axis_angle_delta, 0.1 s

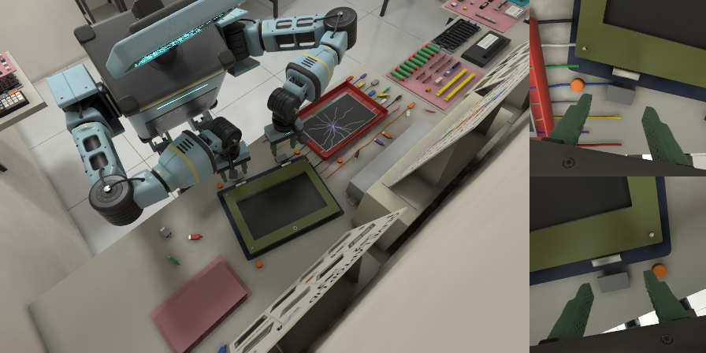R 381 23 57, 1 1 -100, -16 -99 -1, 59. L 403 205 73, 0 1 -100, -15 -99 -1, 59. Base. Camera 880 -167 907, -44 27 -86, 57 82 -4

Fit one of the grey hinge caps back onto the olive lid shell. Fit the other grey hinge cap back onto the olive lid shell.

right position: -2.0 1.0 -1.0; rotation: 0.17 0.98 -0.04 0.3
left position: -1.4 -0.3 -2.4; rotation: -0.26 0.96 -0.09 0.4
base: 0.0 0.0 0.0
